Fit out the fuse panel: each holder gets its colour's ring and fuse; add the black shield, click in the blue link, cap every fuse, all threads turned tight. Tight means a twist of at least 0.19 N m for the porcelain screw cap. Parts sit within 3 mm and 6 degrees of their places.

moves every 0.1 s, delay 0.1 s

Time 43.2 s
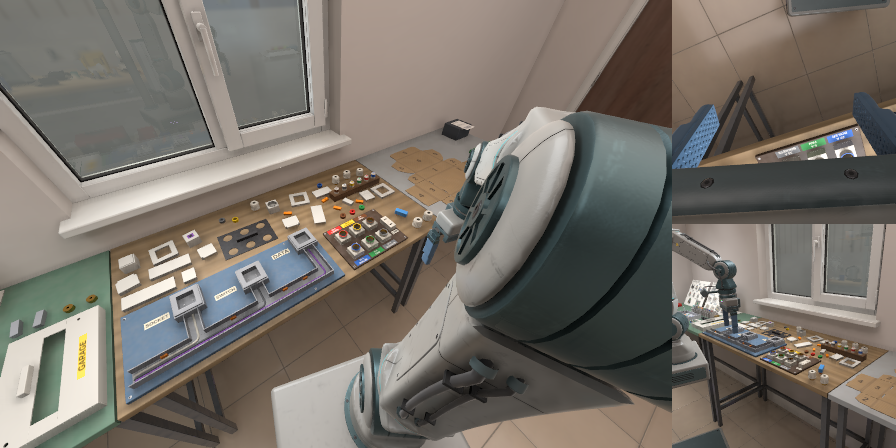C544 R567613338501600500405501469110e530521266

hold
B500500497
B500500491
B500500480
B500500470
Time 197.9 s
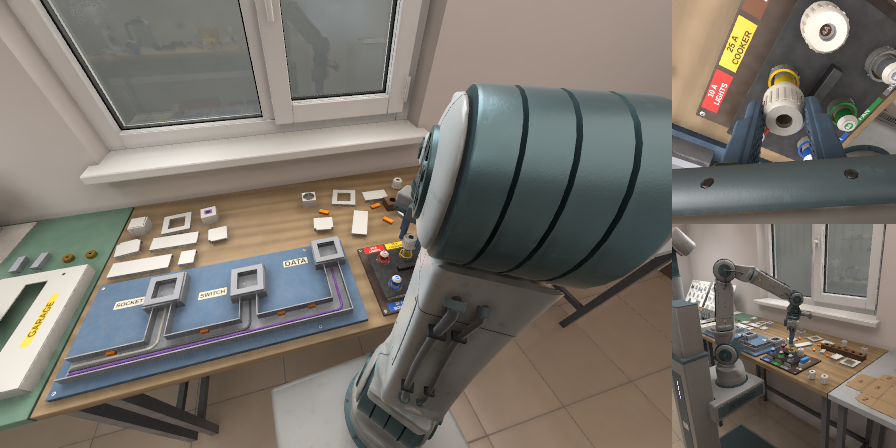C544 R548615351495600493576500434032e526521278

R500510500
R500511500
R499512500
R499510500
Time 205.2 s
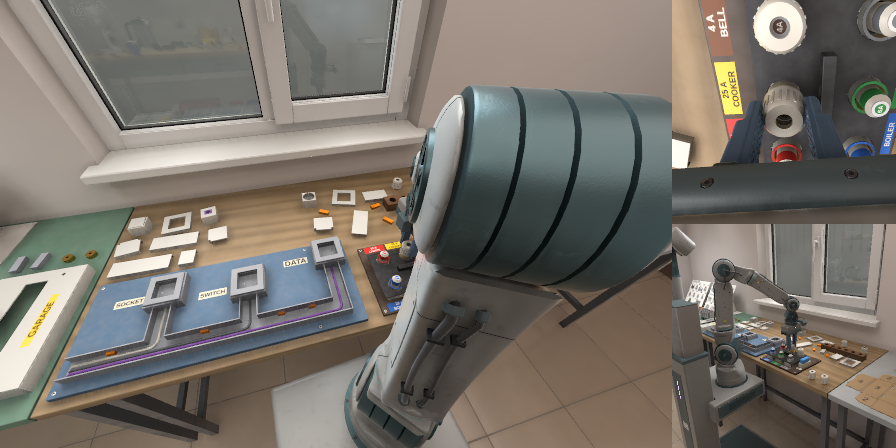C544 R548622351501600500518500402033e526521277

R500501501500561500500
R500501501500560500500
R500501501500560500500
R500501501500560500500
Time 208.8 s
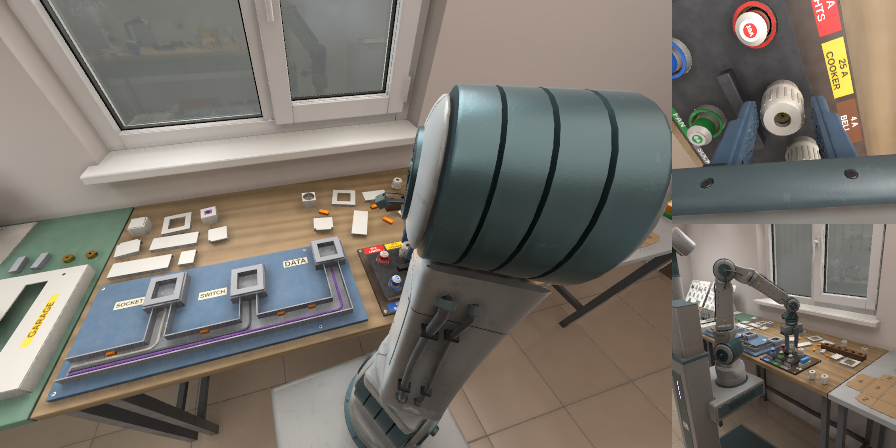C544 R548623351500600500488500599043e525521278

R500500500500440500500
R500500500500440500500
R500500500500441500500
R500500500500441500500
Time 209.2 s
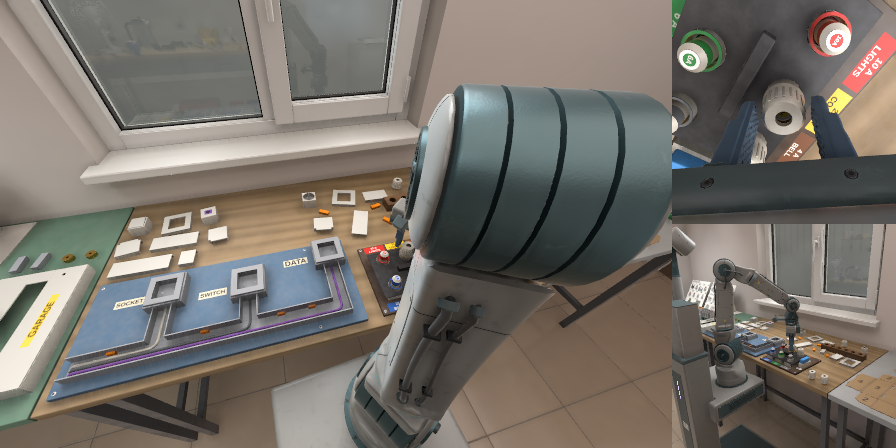C544 R548623351501600500415501552043e525521278

R500500500500440500500
R500500500500440500500
R500500500500441500500
R500500500500441500500
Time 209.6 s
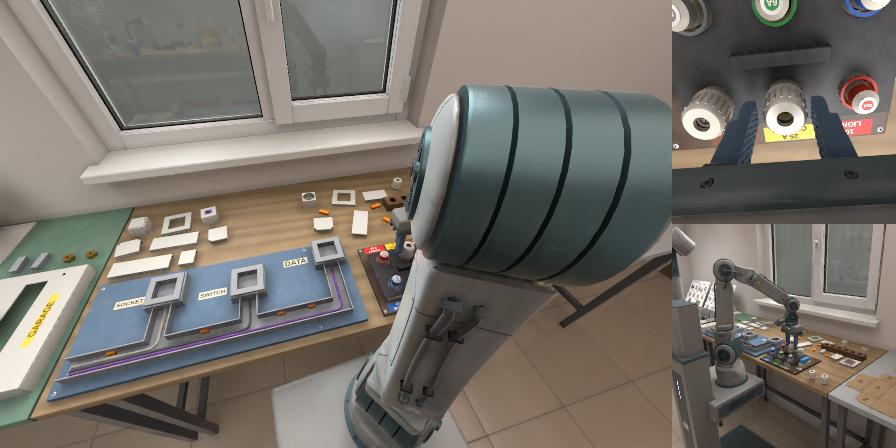C544 R548623351501600500406501466043e526521278

R500500500500440500500
R500500500500440500500
R500500500500440500500
R500499500500441500500
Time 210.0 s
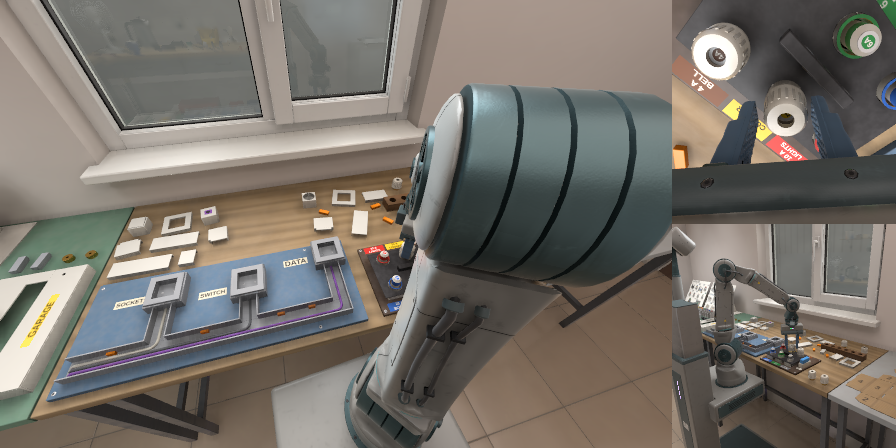C544 R548623351501600500468500405043e526521278

R500499500500441500500
R500500500500440500500
R500500500500444500500
R500500500500465500500
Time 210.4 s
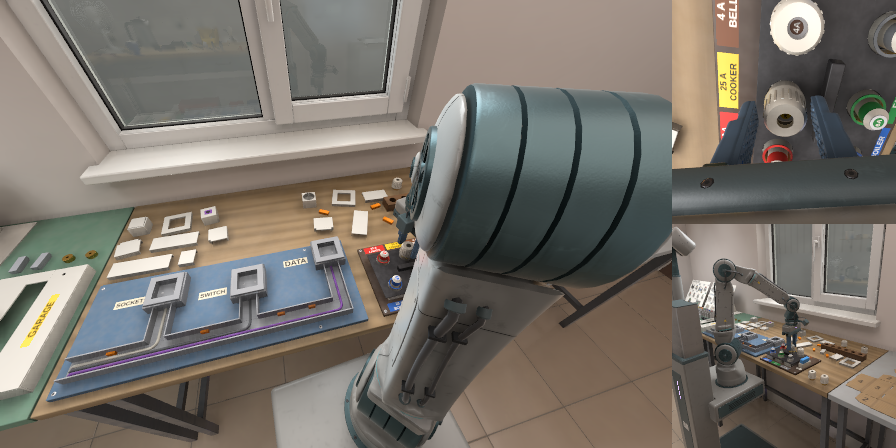C544 R548623351501600500553499416043e526521278

R500500500501487500460
R500500500501498500460
R500500499500501500466
R500500500
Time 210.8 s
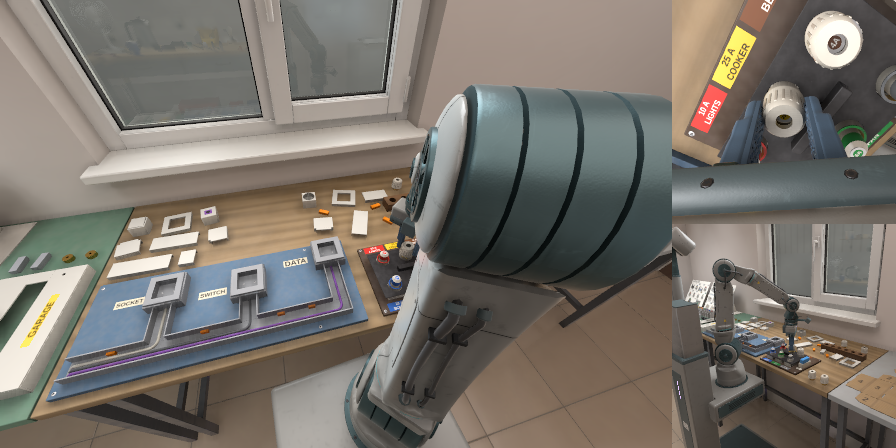C544 R548623351501600500577500436033e526521278

R500500500500504500500
R500500500500525500500
R500501500500548500500e496500502
R500501500500558500500
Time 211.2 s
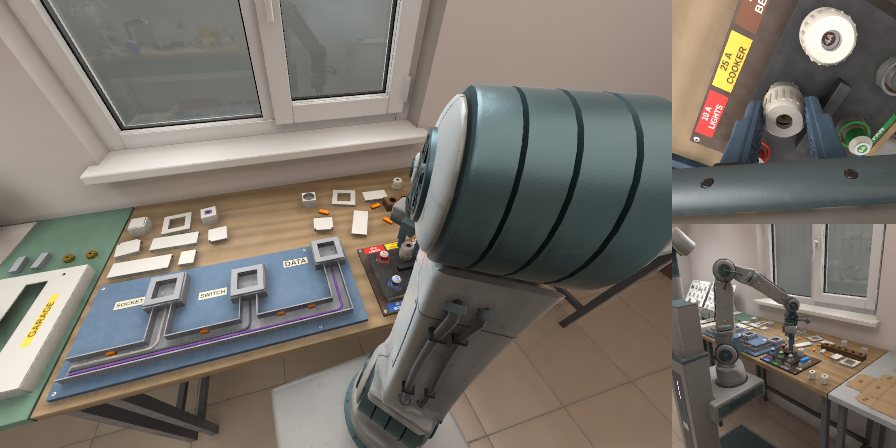C544 R548623351501600500566500425033e526521278

R500501500500562500500
R500501500500561500500
R499501501500560500500
R499501501500560500500
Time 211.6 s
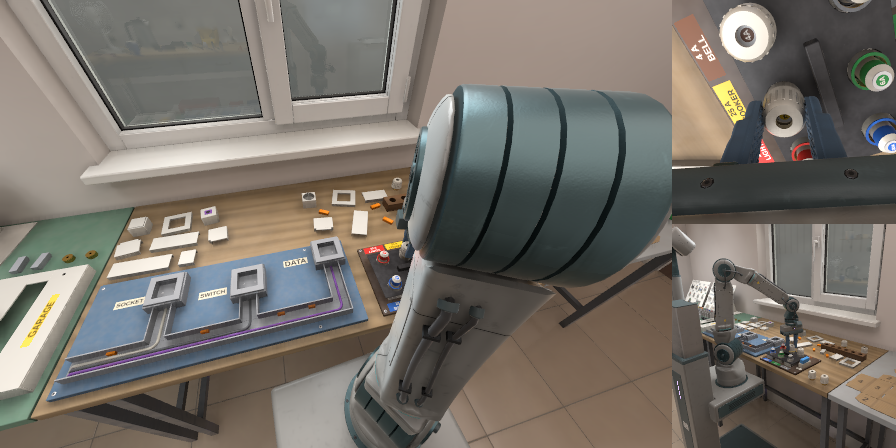C544 R548623351501600500484500401033e525521278

R500501501500559500500
R500501501500559500500
R500501502500560500500
R500501502500560500500
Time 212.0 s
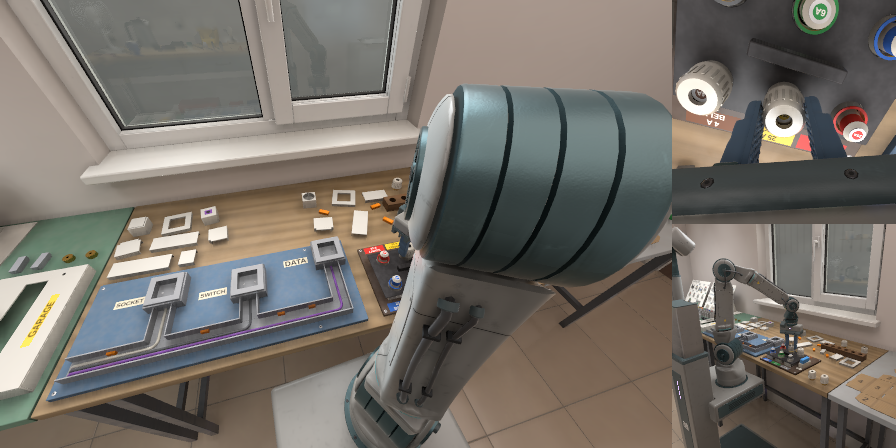C544 R548623351501600500413501450033e525521278

R500501502500560500500
R501501502500560500500
R501501502500560500500
R501501502500560500500
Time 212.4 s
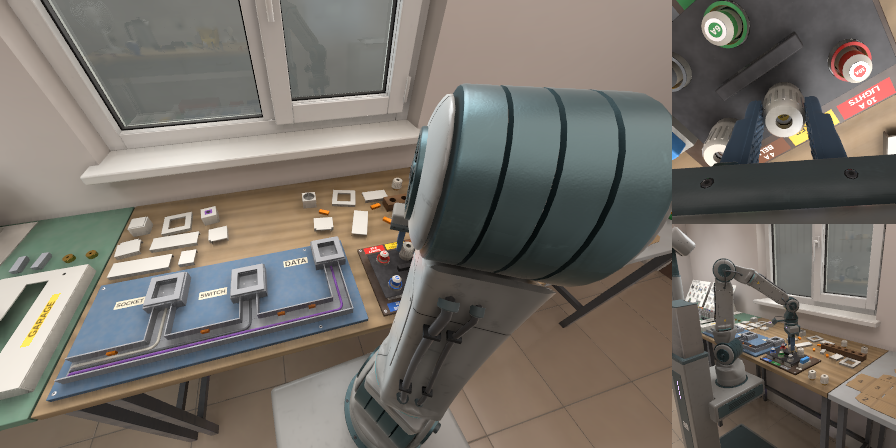C544 R548623351501600500407501537033e525521278

R501501502500560500500
R501501502500560500500
R501501501500560500500
R502501501500560500500
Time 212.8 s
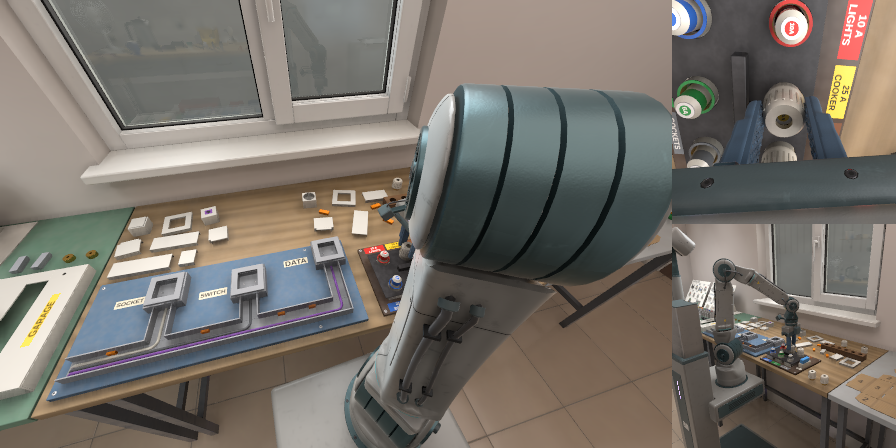C544 R548623351500600500471500596033e525521278

R502501501500560500500
R502501501500559500500e497500502
R502501500500559500500
R501501500500560500500
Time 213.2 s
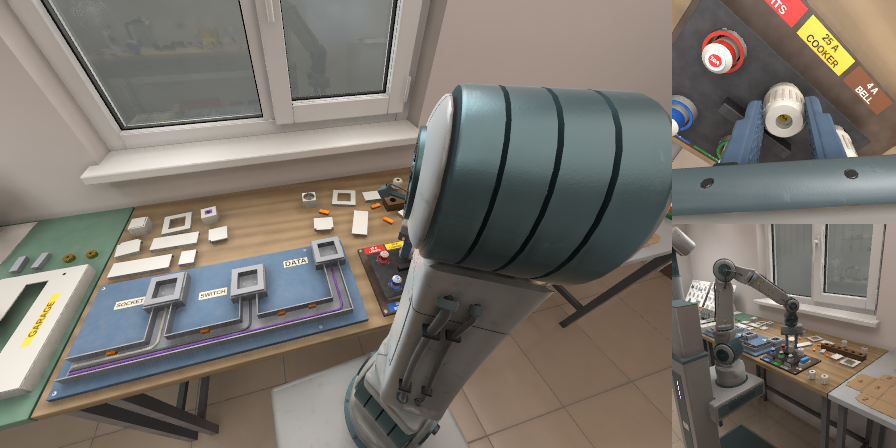C544 R548623351500600500556500583033e525521279

R501501500499557500500
R501501500500537500500
R501500500500514500500
R501500500
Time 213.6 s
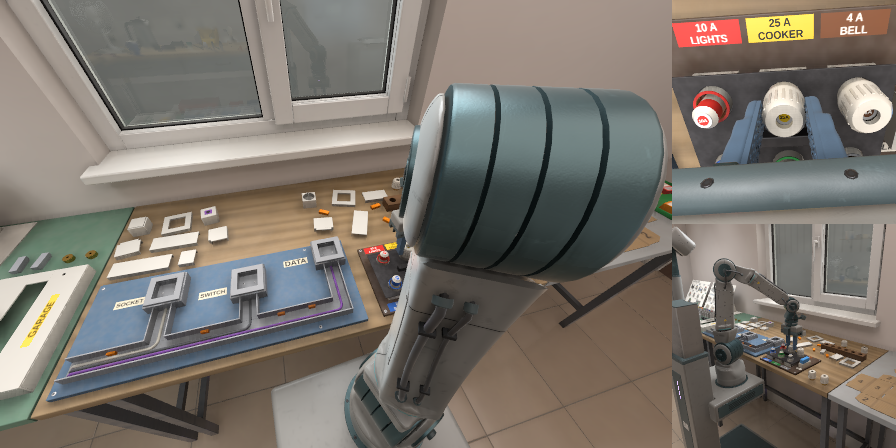C544 R548624351501600500597499525033e524521279

hold
R501500500500502500513
hold
hold
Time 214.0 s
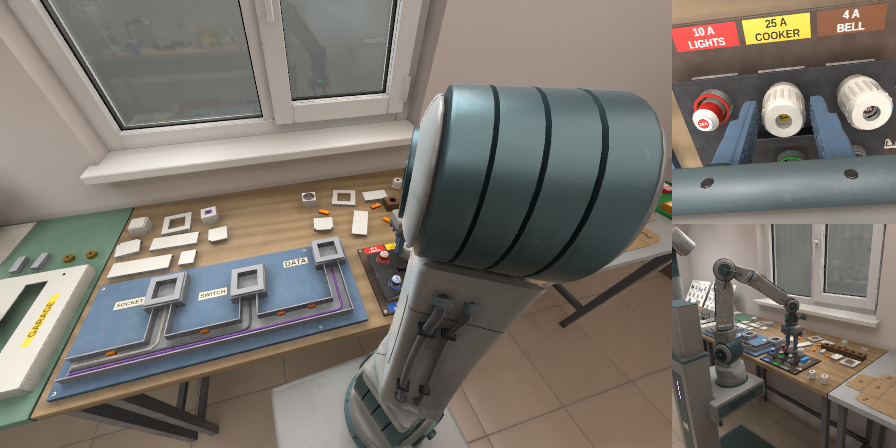C544 R548624351501600500598499522045e524521279

hold
R500500500500497500500
R500496500500477500500
R500492500500456500500
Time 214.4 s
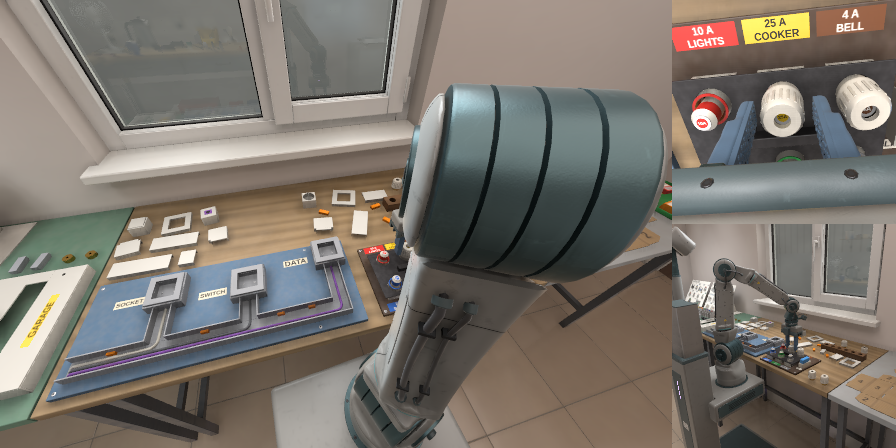C544 R548624351500600500596500527045e524521279

R499491500500447500500
R500492500500445500500
R500493500500444500500
R500493501500444500500
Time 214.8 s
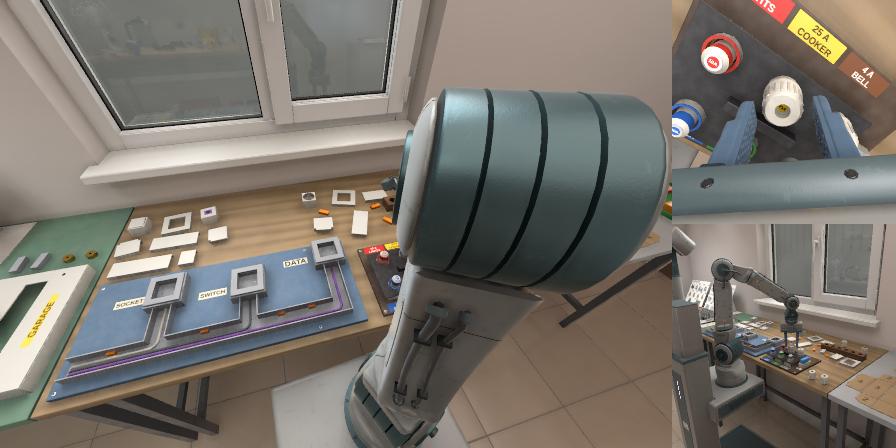C544 R548620351501600500548500588045e523521277

R500494503500445500500
R501496505500445500500
R501497507500444500500
R501498508500444500500
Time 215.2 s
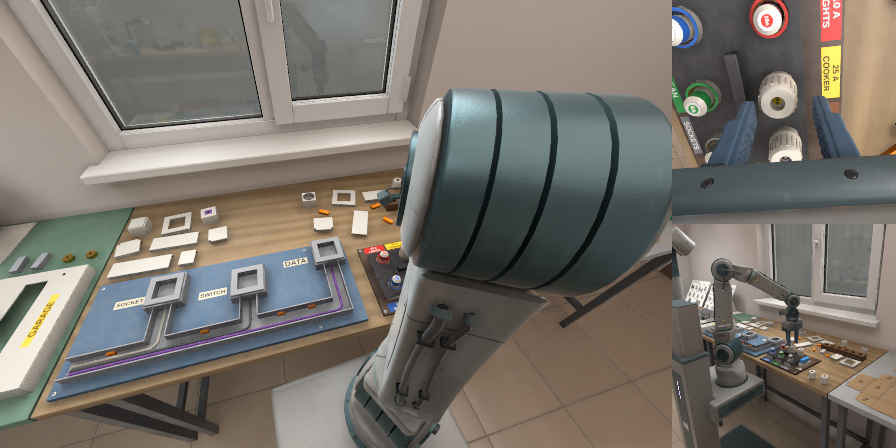C544 R549617352501600500468500595045e524521277

R501498509500446500500
R502498512500451500500
R502499520500470500500
R503499530501490499500
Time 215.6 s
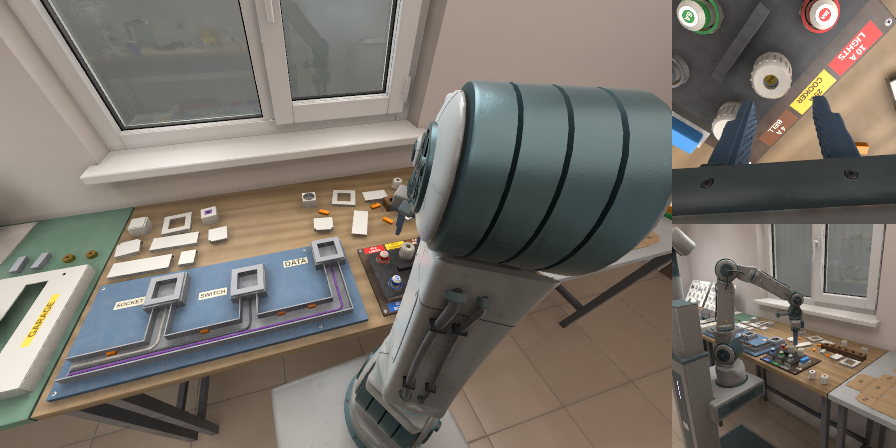C544 R549617357501600500412500547045e527521280

R505499541e527506529
R506499549501500499500e533510536
R507500553502500499500e532513539
R505500554e527515540
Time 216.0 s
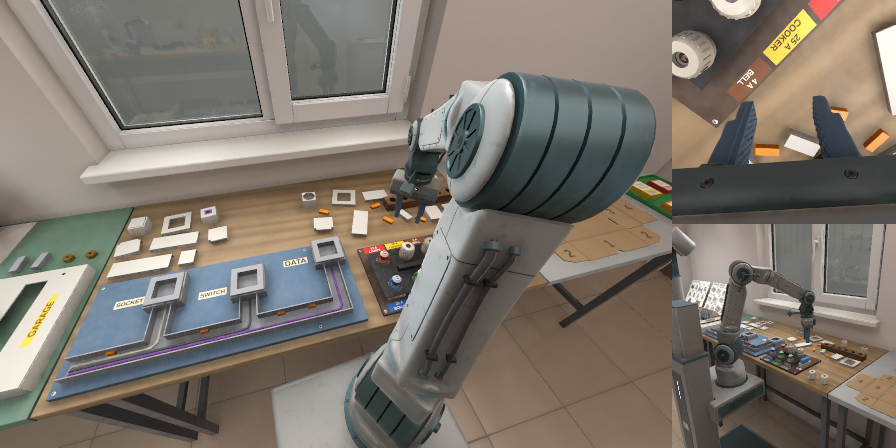C544 R552616376502600501410501544045e538523292

R505500553502500499500e523517541
R506500553503500499500e519520541
R506500553
R506500553502500499500
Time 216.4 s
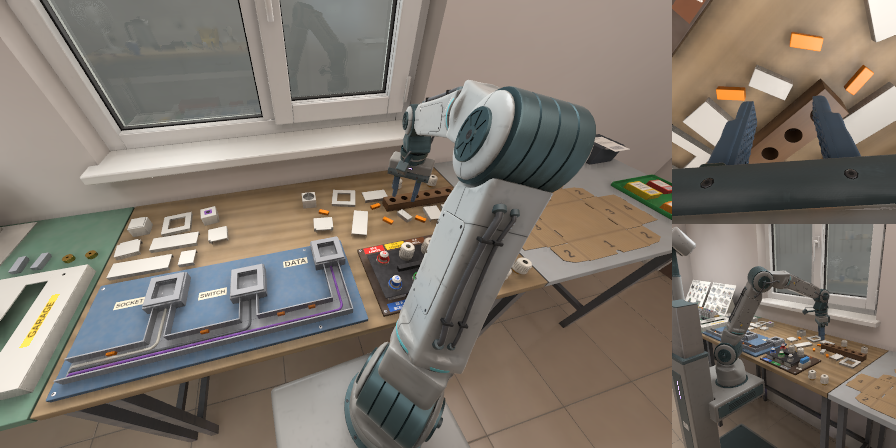C544 R554616399503600504410501544045e548531310

R506501554502500499500
R506501553502500499500
R506505551502500499500
R505509547502500499500
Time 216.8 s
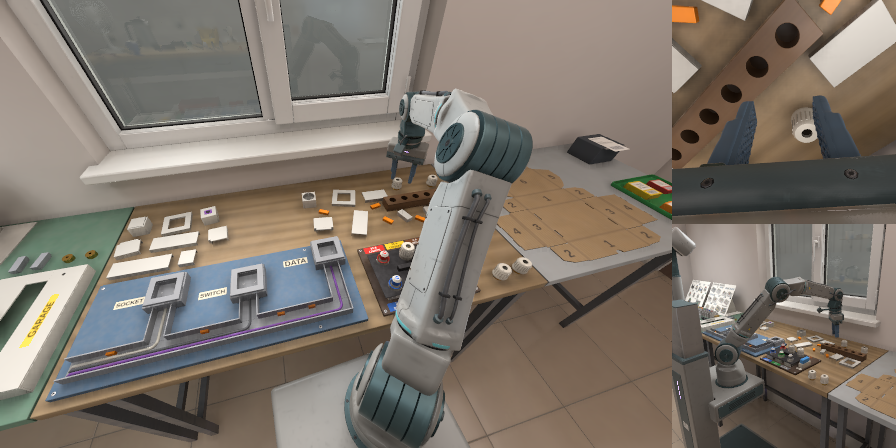C544 R557616422504600506410501544045e552544329

R503514534
R502517519
R502511508
R500503502501500500500
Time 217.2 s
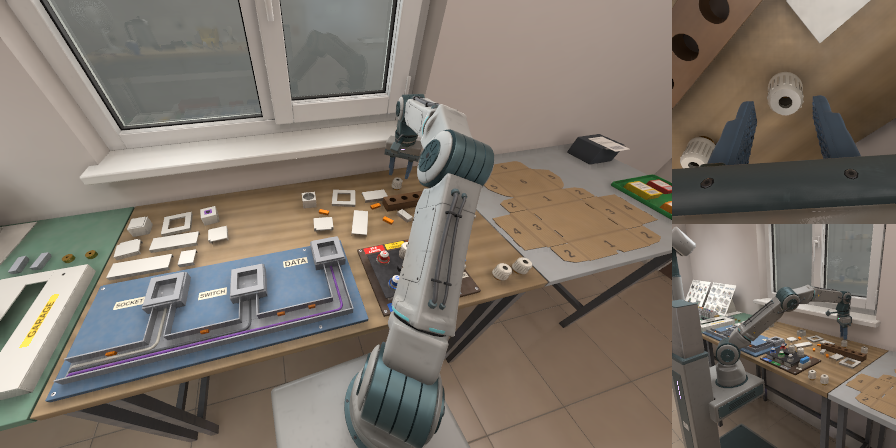C544 R559622435504600507410501544045e552557343

hold
hold
R500507501
R501515501
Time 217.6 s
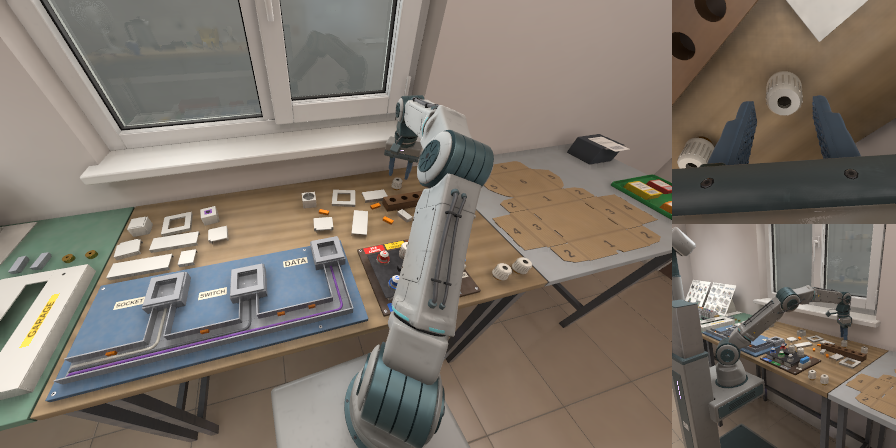C544 R559623435504600508410501544045e552557343

R501518502
R501516501e505505502
R500512501
R500508500
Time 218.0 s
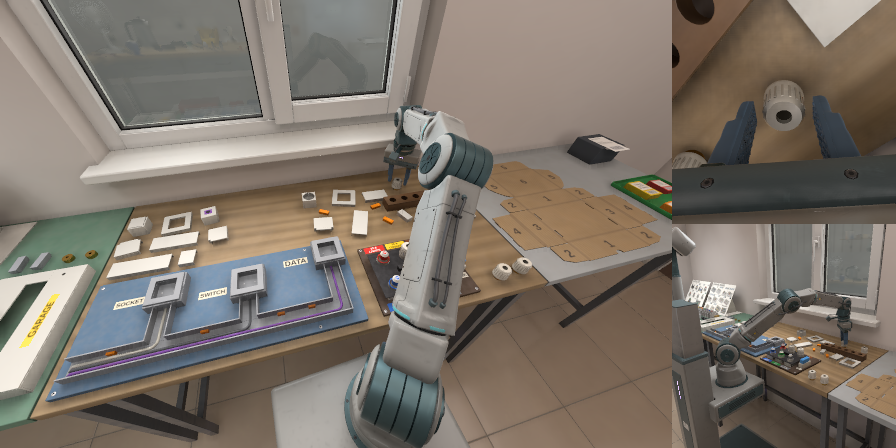C544 R559630436504600508410501544045e553559344

R500504500
hold
hold
R500500500500500500460
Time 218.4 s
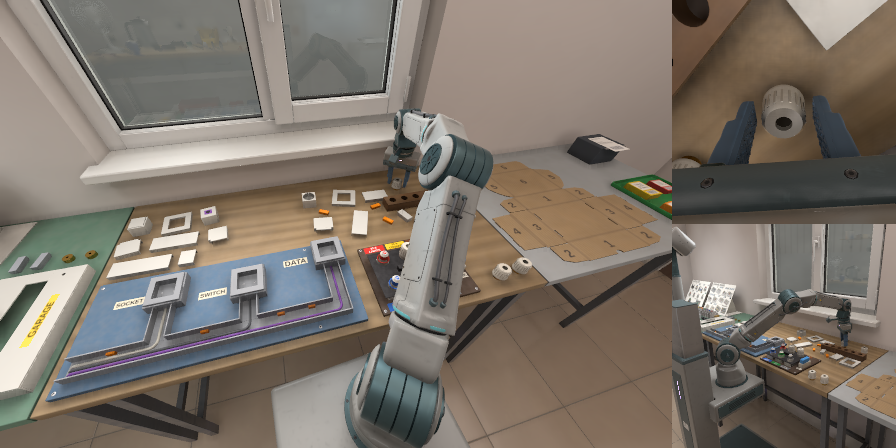C544 R559632436504600508410501544045e554559345

R500500500500500500460
R500500500500500500467
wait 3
R500489500
R500477498
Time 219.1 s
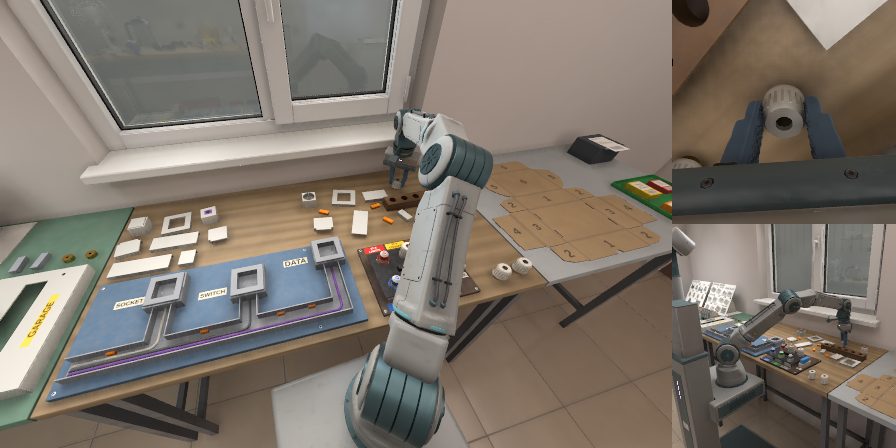C544 R559632436504600508410501544033e554559345

R498465492
R495459484
R491463470
R489473458
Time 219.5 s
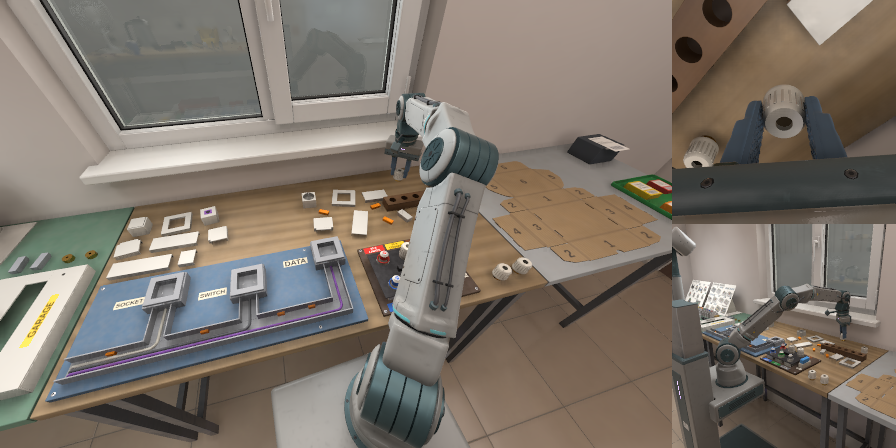C544 R558618432504600508410501544033e552553340

R486485451
R485494448e494465453
R485499447
R486499447
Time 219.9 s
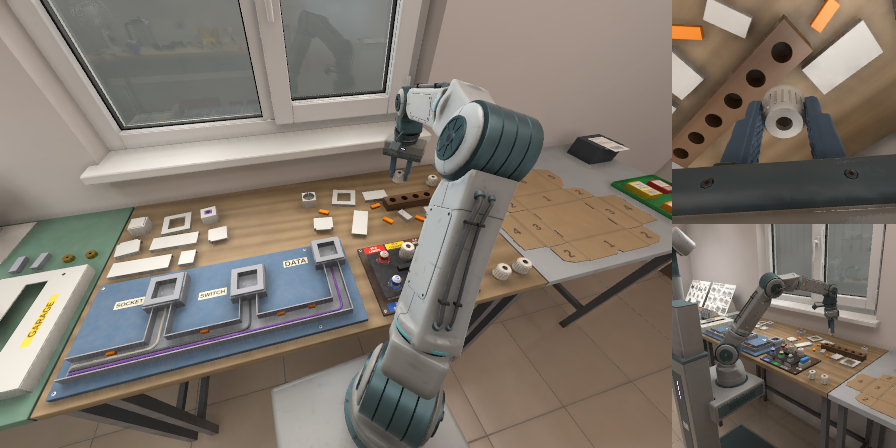C544 R552611412505600508410501544033e549537321

R485500447
R485500447
R485500447
R485499448
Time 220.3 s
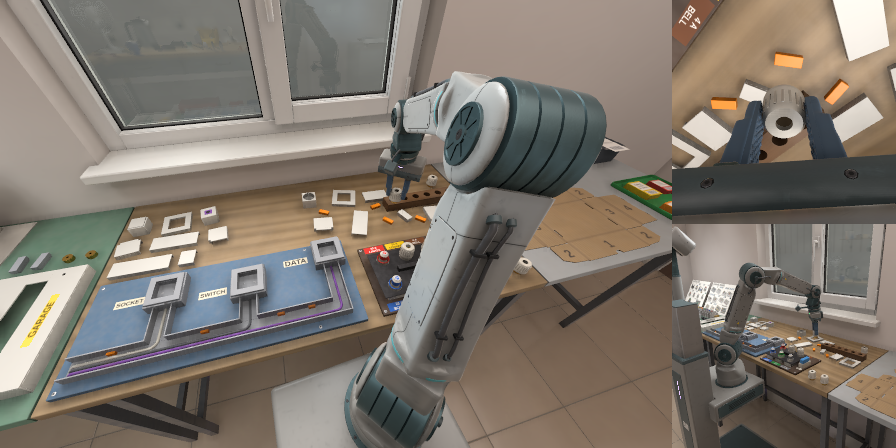C544 R545611389505600508410501544033e541526301

R486499449
R487500452
R488500459
R491500468500497500500
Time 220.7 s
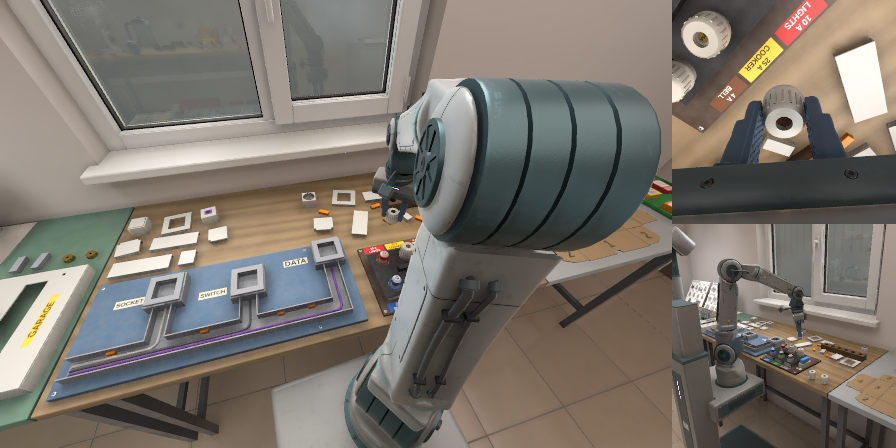C544 R539611367505600508410501544033e526521281

R494500479499480500500
R495500487499461500500
R496501491499449501500
R497501492500445500500
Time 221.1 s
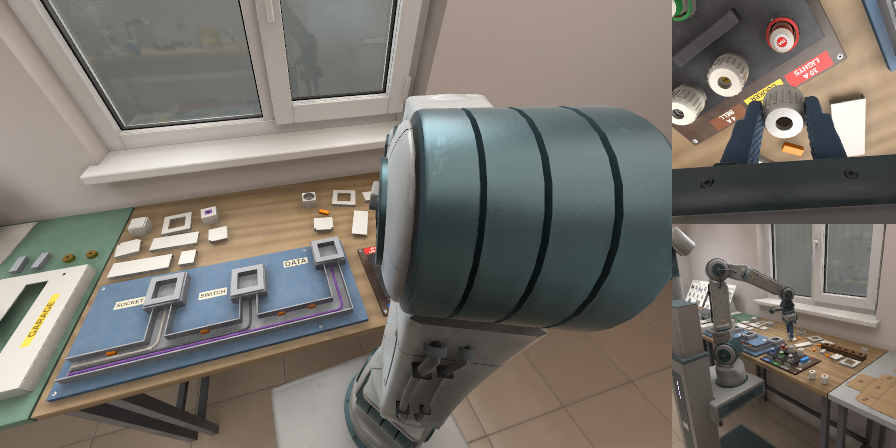C544 R536611357502600508401501516033e519521271

R497500493500443500500
R497500492500443500500e500500498
R498501492500443500500
R498501492500443500500
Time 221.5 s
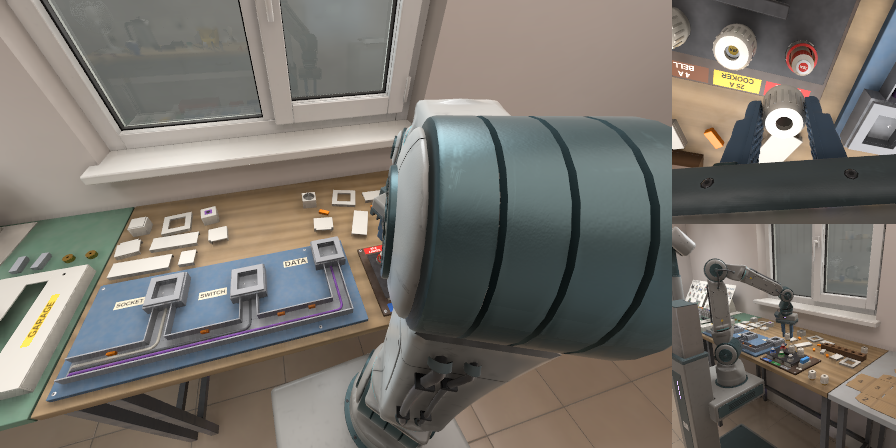C544 R534612353495600507423500437033e520521269

R497501492500443500500
R498501492500443500500
R498502492500443500500
R499503493500443500500
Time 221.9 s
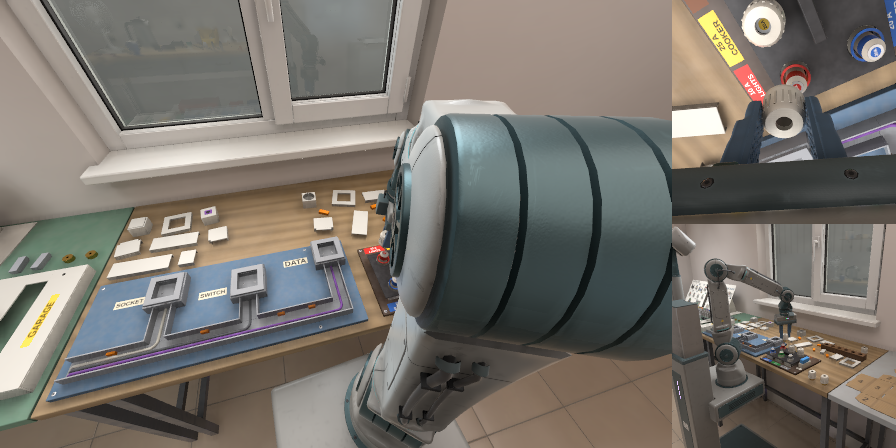C544 R533612350492600500497500400033e521521270

R499505494500443500500
R500507496500447500500
R500505498500467500500
hold
